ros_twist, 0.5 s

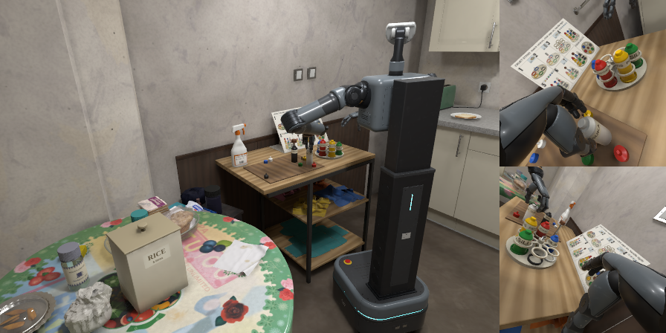R 706 -161 135, 7 28 -96, 26 92 29, 96, tips 17 -13 122, 29 106 123, 6 107 125, -18 107 121. L 443 258 112, 1 0 -100, -99 17 0, 51, tips 16 -13 124, 27 -81 125, 6 -80 125, -13 -40 66. Base. Camera -1325 985 762, 91 -18 -37, -21 -98 -5

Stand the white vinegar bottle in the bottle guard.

right_twist: {linear: {x: 0.000, y: 0.000, z: 0.000}, angular: {x: 0.00, y: 0.00, z: 0.00}}
right_gripper: {position: 0.095}
right_thumb: {thumb_x: 0.000, thumb_y: 0.000, thumb_z: 0.000}
right_index: {index_x: 0.000, index_y: 0.000, index_z: 0.000}
right_middle: {middle_x: 0.000, middle_y: 0.000, middle_z: 0.000}
right_ring: {ring_x: 0.000, ring_y: 0.000, ring_z: 0.000}
left_twist: {linear: {x: 0.001, y: 0.000, z: -0.025}, angular: {x: 0.00, y: 0.00, z: 0.00}}
left_gripper: {position: 0.036}
left_thumb: {thumb_x: 0.000, thumb_y: -0.012, thumb_z: 0.000}
left_index: {index_x: -0.003, index_y: 0.019, index_z: 0.000}
left_middle: {middle_x: 0.000, middle_y: 0.017, middle_z: 0.000}
left_ring: {ring_x: 0.000, ring_y: 0.000, ring_z: 0.000}
cmd_vel: {linear: {x: 0.000, y: 0.000}, angular: {z: 0.000}}
